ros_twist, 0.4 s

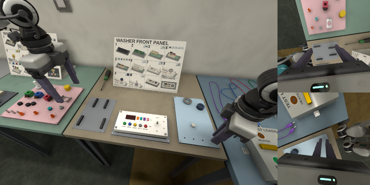R 332 -281 45, 0 0 -100, -81 59 1, 16. L 462 305 148, 0 0 -100, 99 -10 0, 101. Base. Camera 151 3 452, 71 3 -70, 4 -100 0

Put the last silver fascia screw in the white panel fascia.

right_twist: {linear: {x: 0.000, y: 0.000, z: -0.034}, angular: {x: 0.00, y: 0.00, z: 0.00}}
right_gripper: {position: 0.016}
left_twist: {linear: {x: 0.000, y: 0.000, z: 0.000}, angular: {x: 0.00, y: 0.00, z: 0.00}}
left_gripper: {position: 0.101}
cmd_vel: {linear: {x: 0.000, y: 0.000}, angular: {z: 0.000}}
